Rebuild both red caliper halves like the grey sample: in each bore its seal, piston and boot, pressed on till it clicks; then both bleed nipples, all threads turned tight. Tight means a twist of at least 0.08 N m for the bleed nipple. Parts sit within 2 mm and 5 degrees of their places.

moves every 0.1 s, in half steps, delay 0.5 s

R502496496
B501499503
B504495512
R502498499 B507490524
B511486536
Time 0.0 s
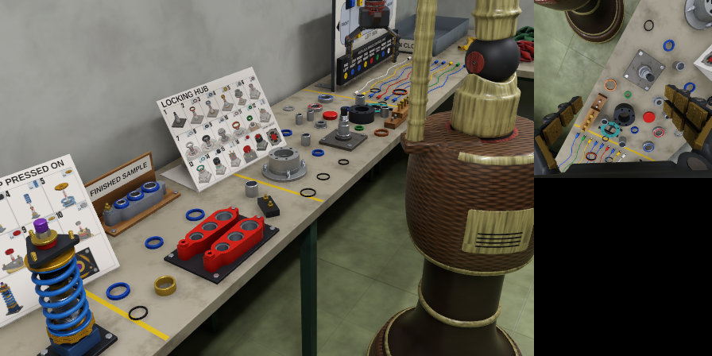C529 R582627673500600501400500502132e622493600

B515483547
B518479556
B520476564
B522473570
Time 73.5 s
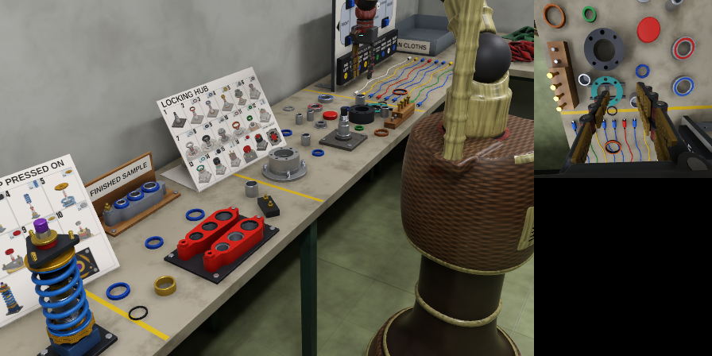C529 R592658751499600499418500558048e614539660

R523590514
R507588500
R500570496
R497542495
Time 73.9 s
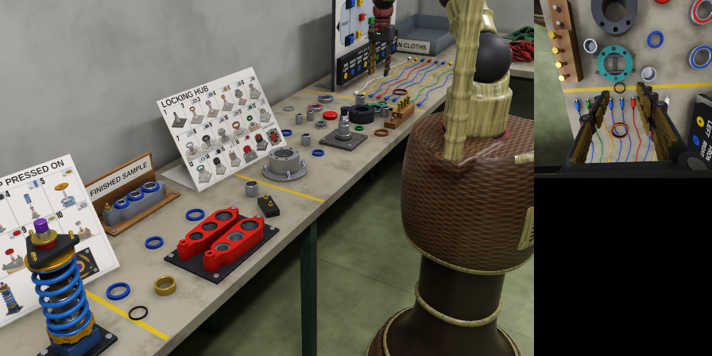C529 R609663763499600499418500558048e622550668

R498518497
hold
R500498496
hold
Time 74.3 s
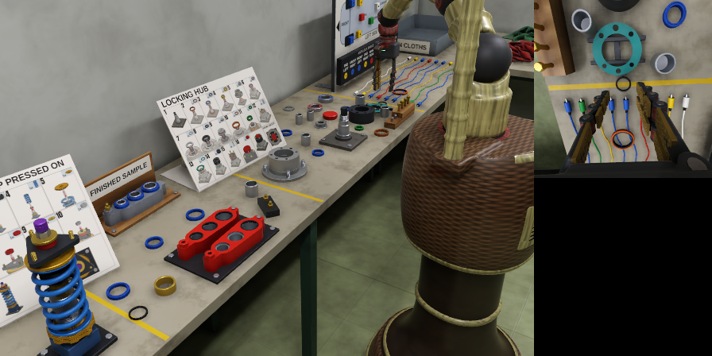C529 R613682765499600499418500558048e623563672

hold
hold
R498496497
R497496495
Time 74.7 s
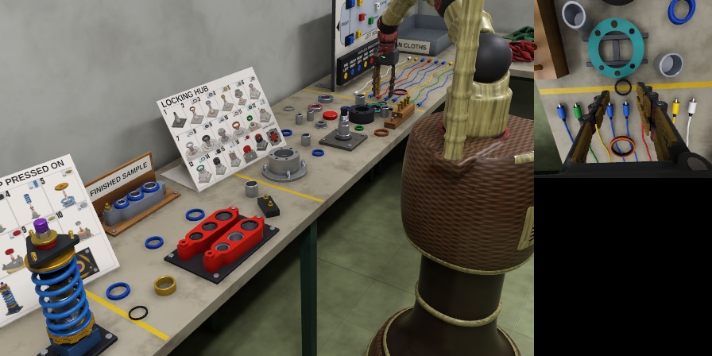C529 R613685765499600499418500558048e623564673

R496496493
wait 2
R501500497
R501524497
R502546496
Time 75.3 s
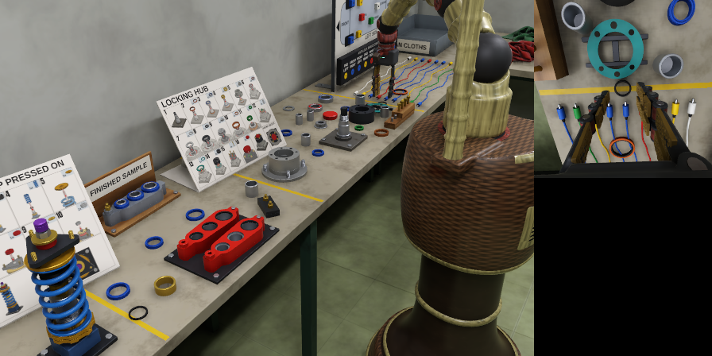C529 R612685764499600500418500558048e623564673

R502542496
R501518497
R498500497
R500500496500500500464
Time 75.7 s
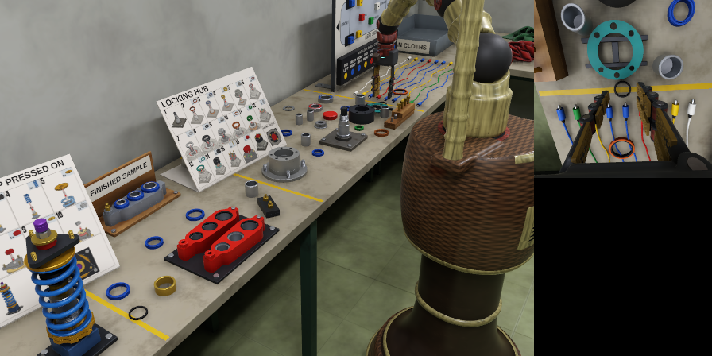C529 R612687764499600500418500558048e623566673

R500500496
hold
hold
hold
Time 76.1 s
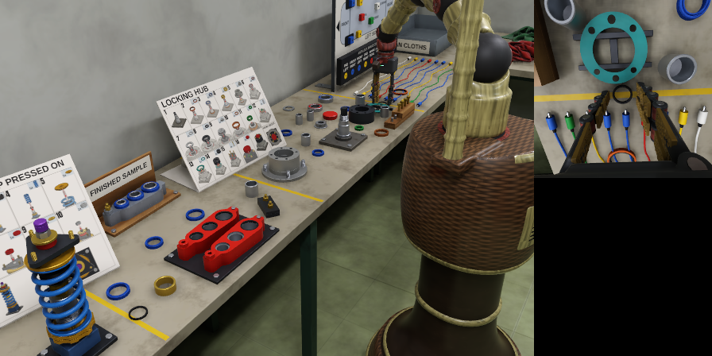C529 R612693765499600500418499558048e623569674

hold
hold
hold
hold
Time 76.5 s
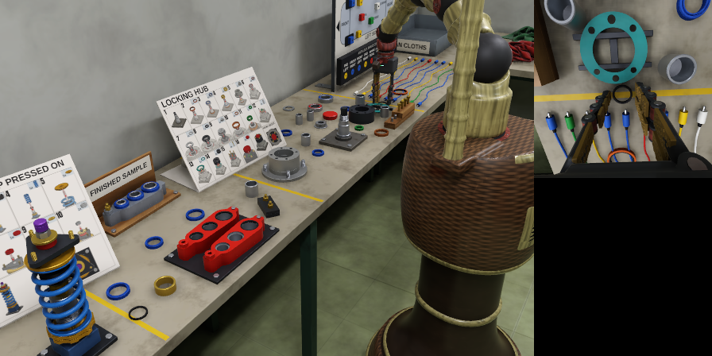C529 R612693765499600500418499558036e623570674

hold
R502492499
R506480506
R508460509
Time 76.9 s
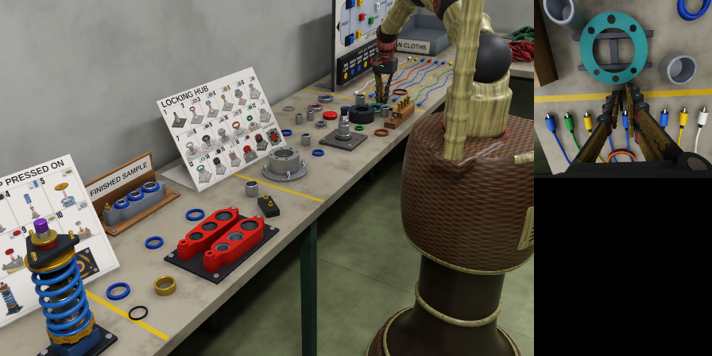C529 R612693764499600500418499558012e623570674

R503442505
R499446498
R498470497
hold
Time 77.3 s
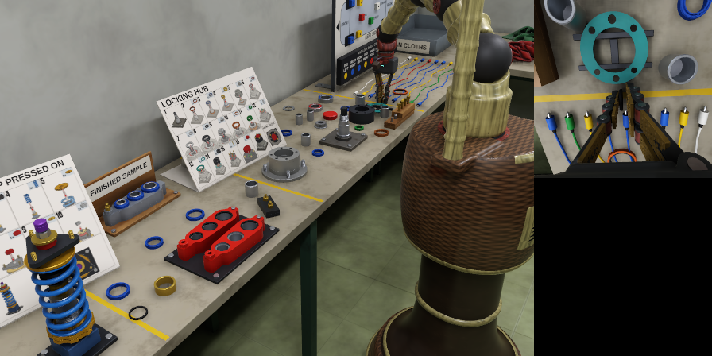C529 R613692765499600499418500558012e623570674

hold
hold
hold
hold
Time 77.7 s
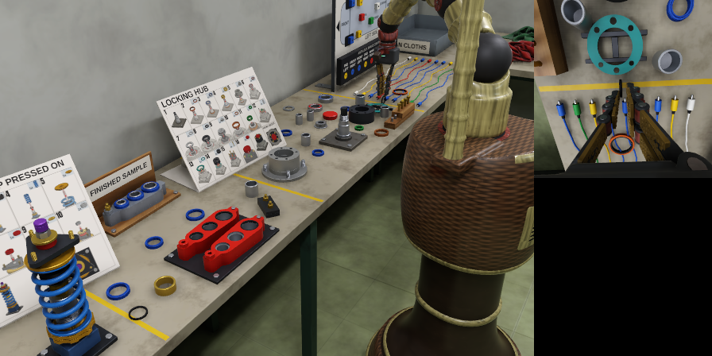C529 R613683766499600500418499558012e624564673

R501492494
hold
hold
hold
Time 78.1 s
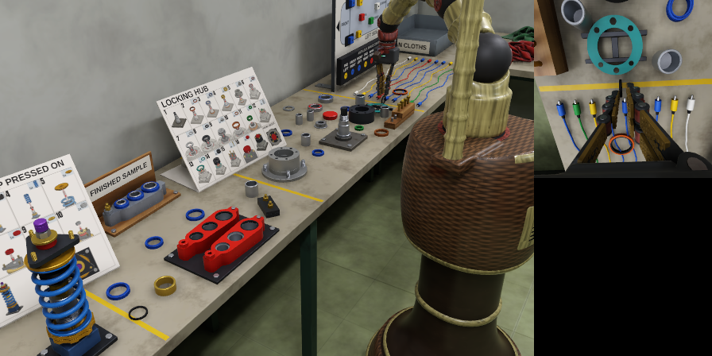C529 R613684766499600499418500558012e624565673

R497500492500500500537
R494504487
R494504487
hold
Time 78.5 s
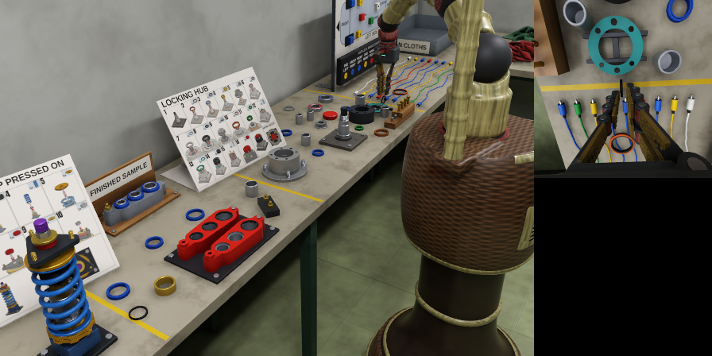C529 R613683766499600499418500558012e624564673

R500496496
hold
hold
hold
hold
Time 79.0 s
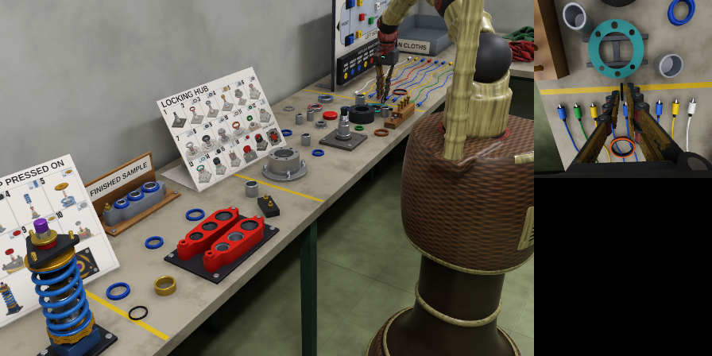C529 R612684764499600499418500558015e623564673

hold
hold
hold
hold
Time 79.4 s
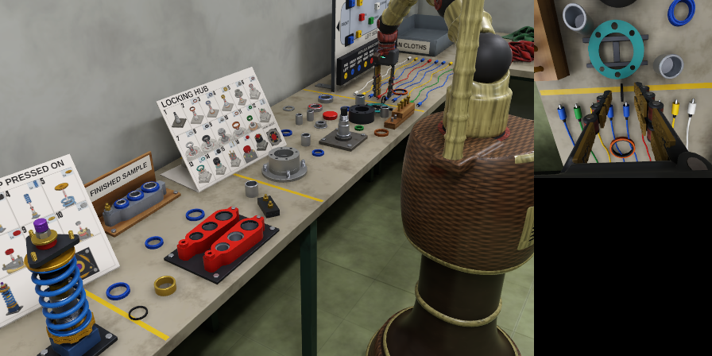C529 R612684764499600499418500558048e623564673

R499498498
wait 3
R488500507
R480506517
R480506517
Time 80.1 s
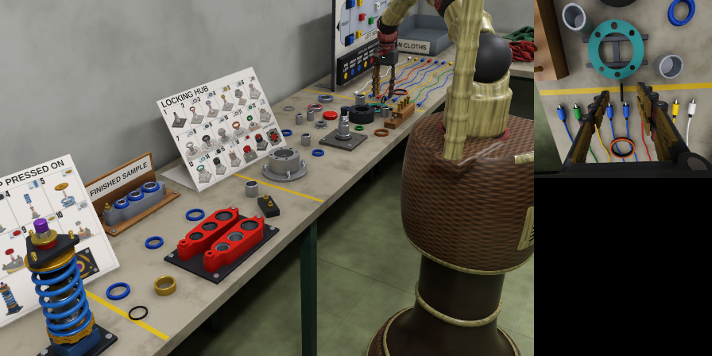C529 R612685764499600499418500558049e623564673

R486500511
R489496505
R491492501
R500488496
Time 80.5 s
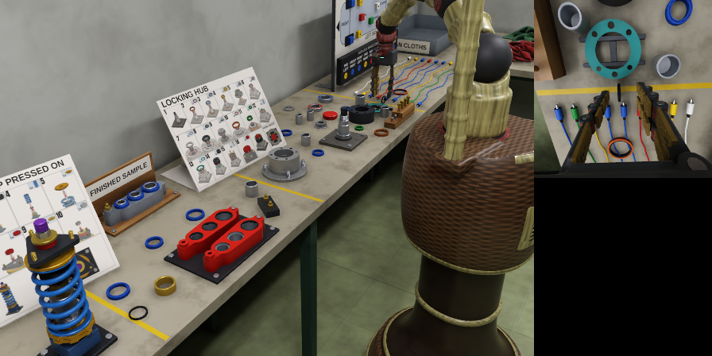C529 R610686767499600499418500558049e622568674

R508484490
R510488489
R506492494
hold
